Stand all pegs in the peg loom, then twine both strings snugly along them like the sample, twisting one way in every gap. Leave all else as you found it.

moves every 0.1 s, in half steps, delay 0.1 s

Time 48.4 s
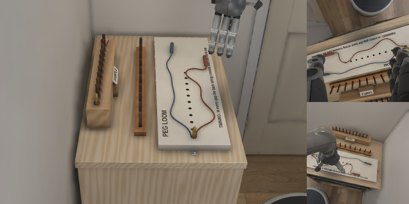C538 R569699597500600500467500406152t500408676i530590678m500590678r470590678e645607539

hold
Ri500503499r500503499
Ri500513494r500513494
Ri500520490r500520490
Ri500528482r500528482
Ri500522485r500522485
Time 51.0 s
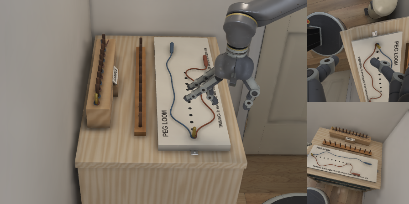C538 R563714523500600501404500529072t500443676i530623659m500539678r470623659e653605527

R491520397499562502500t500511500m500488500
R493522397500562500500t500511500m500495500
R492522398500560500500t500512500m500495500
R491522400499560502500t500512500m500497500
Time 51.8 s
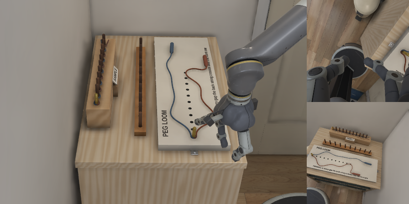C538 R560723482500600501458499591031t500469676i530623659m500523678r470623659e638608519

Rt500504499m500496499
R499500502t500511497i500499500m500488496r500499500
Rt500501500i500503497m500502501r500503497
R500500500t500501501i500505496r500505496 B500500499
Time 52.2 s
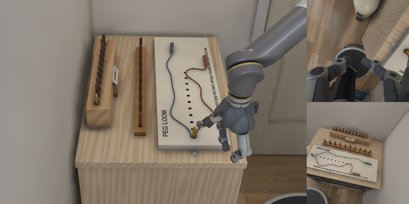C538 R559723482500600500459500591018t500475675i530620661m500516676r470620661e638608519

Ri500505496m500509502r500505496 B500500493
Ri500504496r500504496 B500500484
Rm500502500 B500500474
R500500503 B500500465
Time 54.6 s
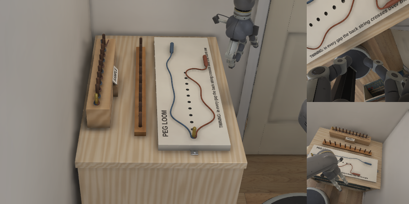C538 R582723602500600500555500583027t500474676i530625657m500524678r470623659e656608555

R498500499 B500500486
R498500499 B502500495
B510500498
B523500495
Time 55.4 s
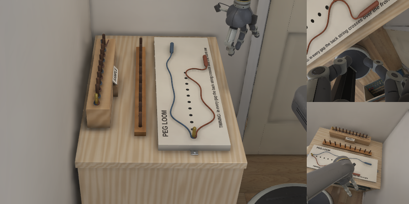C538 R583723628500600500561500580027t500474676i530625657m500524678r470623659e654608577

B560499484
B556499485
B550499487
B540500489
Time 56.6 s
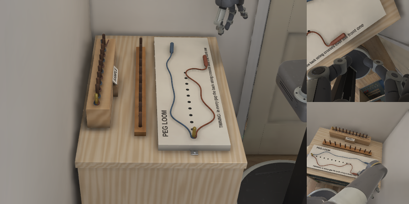C538 R575723656500600500557500582027t500474676i530625657m500524678r470623659e648608608

B500500564
R498500499 B500500570
B500500574
B500500576
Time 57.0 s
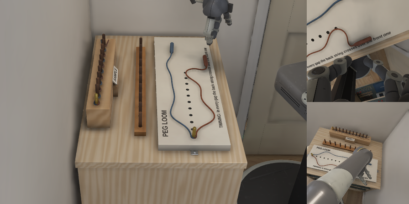C538 R562723637500600500541500591027t500474676i530625657m500524678r470623659e643608604

B500500576
B500500576
B500500572
B500500567
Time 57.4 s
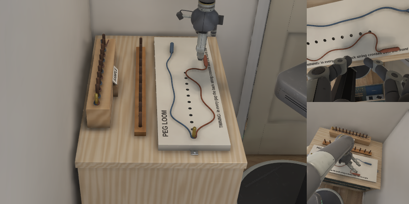C538 R549723607500600500516500599027t500474676i530625657m500524678r470623659e636608595

B500500560
B500500552
B500500542
R500500503 B500500532
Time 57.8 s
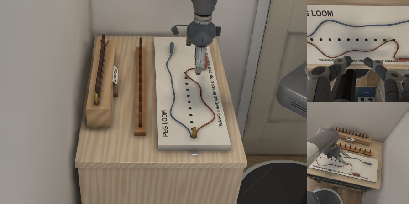C538 R546723588500600500501500600027t500474676i530625657m500524678r470623659e633608590

B500500520
R500500503 B500500509
hold
hold
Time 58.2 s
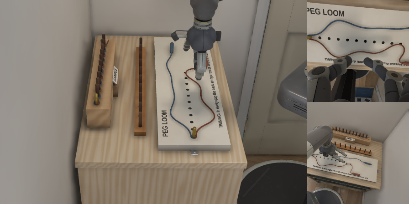C538 R545723582500600500496500600027t500474676i530625657m500524678r470623659e632608587

hold
R484502489500510500500
R465502476500522500500
R446506462500534500500
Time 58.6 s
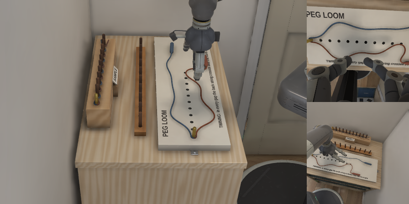C538 R543723580500600500502500600027t500474676i530625657m500524678r470623659e631608587

R432506453500544500500
R426508448500548500500
R423508445502548501500
R425506446502548501500
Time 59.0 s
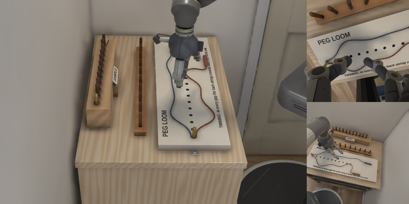C538 R528725570501600500534500594027t500474676i530625657m500524678r470623659e618613586

R426506445500548503500
R423508445500548503500
R425508446499548502500
R432514450499540502500
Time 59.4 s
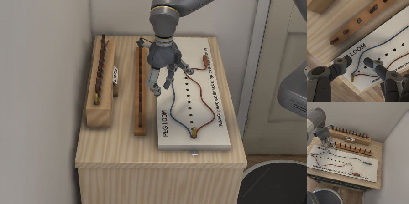C538 R511726558501600501566499575027t500474676i530625657m500524678r470623659e603622579

R441522458500530503500
R455528467500520503500
R464532474499510502500
R473530482
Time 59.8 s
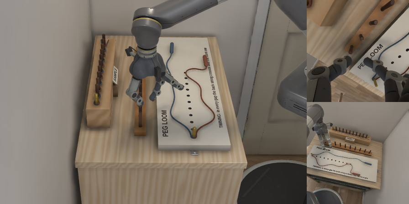C538 R499731549501600501580499559027t500474676i530625657m500524678r470623659e591633572

R482524487
R491514492
hold
hold
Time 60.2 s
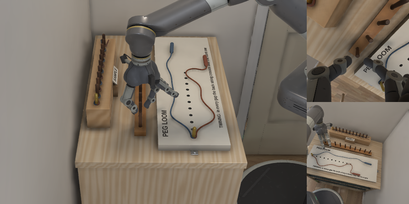C538 R495736546501600500581499559027t500474676i530625657m500524678r470623659e587638571

hold
hold
R500516503t500505500m500496500r500502498
R500534503t500506500
R499542502500502500500m500495500
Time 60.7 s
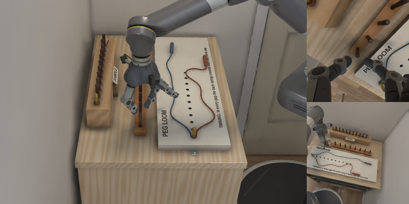C538 R496737547500600500581500559026t500474676i530625657m500524678r470623659e587638571

R499536502t500506500m500495500
R500520503t500506500m500495500
Rt500506500m500495500
Rt500506500m500495500
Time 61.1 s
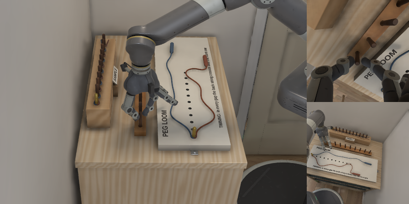C538 R495745547500600500581500559013t500481676i530625657m500518678r470622660e585641570

Rt500501500m500499500
Rt500506497i500497502m500491496r500502498
Rt500511495i500493506m500483492r500498502
R500490500t500515493i500493506m500477489r500494505
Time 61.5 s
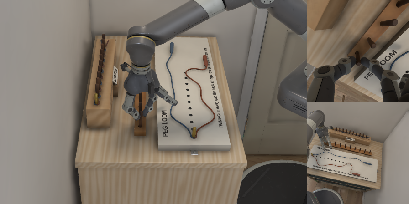C538 R495744547500600500581500559007t500484676i530623658m500515678r470621660e585641571

R500480500i500492506r500492506
R500468500i500492506r500491506
R503462500t500514494i500492506m500478490r500493505
R508462499i500492505r500492505
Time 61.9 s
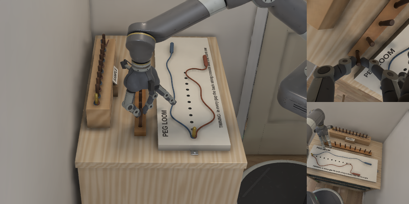C538 R495741547500600500581500558006t500485675i530615664m500514677r470613667e586640571

R520468498i500492505r500492505
R548482496501500498500i500492505
R575492493503500497500i500492505r500494503
R594498488503500497500i500492504r500495502e557446507
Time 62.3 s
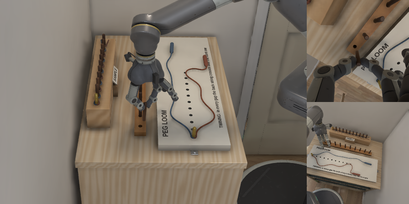C538 R503734546501600500581499559006t500485675i530604671m500514677r470604672e594631571

R605500488503500497500i500493504r500496502
R611500487503500497500i500494503r500495502
R608500487501500496500
R593500490502500494500
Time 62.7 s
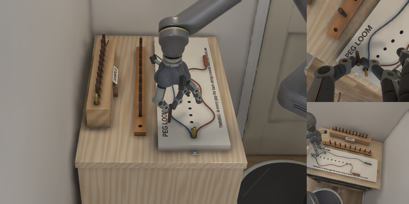C538 R523734544501600502581498558006t500485675i530597675m500514677r470599675e606621572

R575502493r500498501
R546512495
R524518497
R506516500
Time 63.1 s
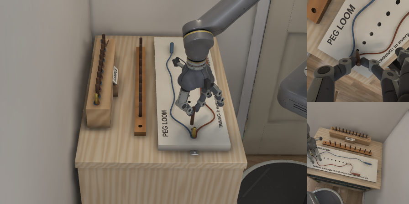C538 R540736542503600503581496558006t500485675i530595676m500514677r470595676e616615572

hold
R500500500
hold
hold
R498504499
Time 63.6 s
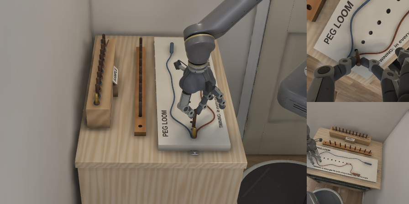C538 R540737542504600503581495558006t500485675i530595676m500514677r470595676e615616572

R497510497501500498500
R497512497
R498512499
R502510501
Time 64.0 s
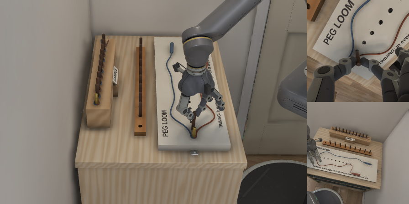C538 R540739542505600504581494558006t500485675i530595676m500514677r470595676e613617571

R502512501
hold
R500504500
hold
hold
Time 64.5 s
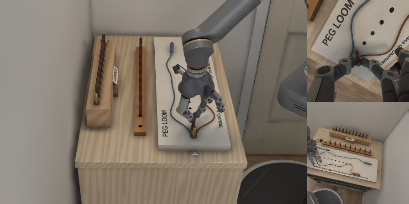C538 R540741542505600504581494558006t500486675i530595676m500515677r470595676e613617571

R500514500t500520490i500501499m500468483r500501500
R502524501t500524488m500463479
R502528501i500500499r500499500
R500528500i500499500
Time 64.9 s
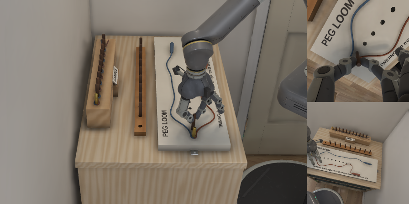C538 R540743542505600504581494558005t500486675i530595676m500514677r470596676e612618571

R500522500
hold
hold
R502504501t500518492m500471486
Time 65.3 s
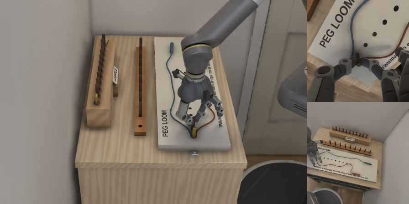C538 R540746542504600504581494558005t500486675i530595676m500514677r470594676e610619570

R502498501t500506497m500489496
R502498501t500499500m500501500
R502494501t500498500m500502500
R500476500t500498500m500503500
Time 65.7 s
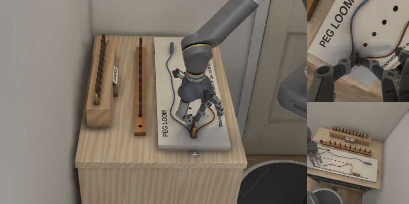C538 R540745542505600504581494558008t500484675i530595676m500516678r470594676e611618570

R500456500t500497500m500503500
R492452503t500491500i500514493m500508500r500514493
R479460509i500520489m500506500r500517491
R455478519499500502500i500517490r500521488
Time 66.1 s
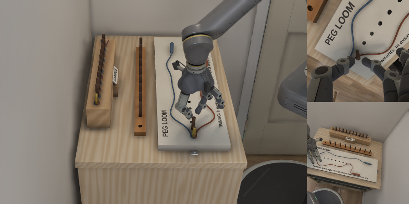C538 R539737542504600503581494558019t500479675i530601673m500521678r470601673e614616571

R433492529i500515490r500518488
R412502538497500503500i500511492r500513490
R401504542i500509493r500508493
R397502544497500503500i500506495
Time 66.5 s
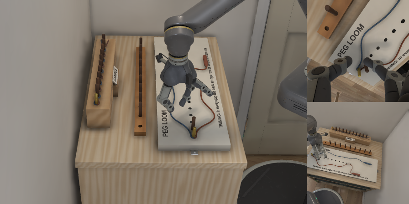C538 R522735549503600502581496558026t500474675i530620661m500524678r470621660e607620573

R399502545496500505500
R407502541e443548520
R419504536499500504500r500501499
R445508524499500504500
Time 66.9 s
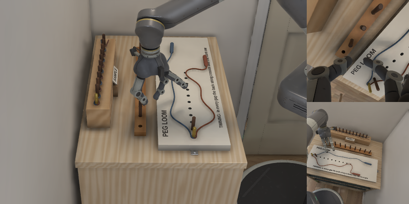C538 R501735558502600500581498559026t500474675i530624657m500524678r470624657e593631576

R471512512
R489508504
hold
R500498500
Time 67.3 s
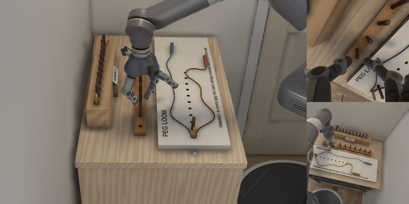C538 R495737561501600500581499559026t500474675i530624657m500524678r470625657e587637577

hold
hold
hold
R500514500t500504500m500496500
R500528500
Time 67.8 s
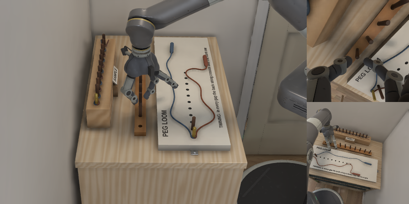C538 R495737561500600500581500559026t500474675i530624657m500524678r470625657e587637577

R500536500
R500530500t500504500m500496500
R502518501t500504500m500496500
Rt500504500
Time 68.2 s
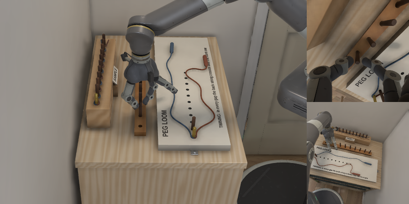C538 R495744561500600500581500559018t500478675i530624657m500520678r470625657e586639577

Rt500504500m500496500
Rt500504500m500496500
Rt500504500
R500498500t500501500m500497499
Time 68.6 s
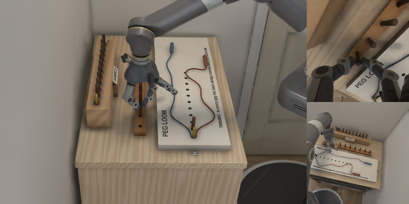C538 R495745561500600500581500559010t500482675i530624657m500516678r470625657e585639577

R500490500t500506497i500496504m500489495r500495504
R500480500t500511495i500493506m500480491r500493506
R500468500t500514494i500493506m500478490r500493506
R503462500i500492506r500492506
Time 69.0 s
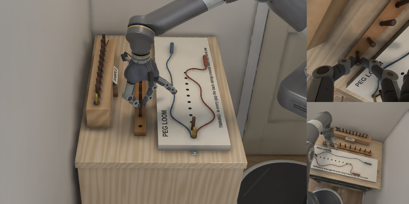C538 R495742561500600500581500559007t500484675i530622660m500514677r470621660e586638577

R510464498i500492506r500492506
R522470495i500492506r500492506
R547482491501500498500i500492505r500492505
R573492486503500497500i500492505r500492505
